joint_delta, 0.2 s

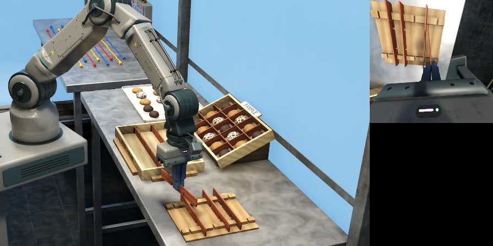R joints 60 40 -25 91 20 54 7, 182 -549 945, 0 -1 -100, -99 16 0, 2. Torso joints 523. Base. Camera -678 -1529 1706, 61 68 -41, 76 -65 4

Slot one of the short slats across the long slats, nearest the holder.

R487472521550481471438498 B500500500
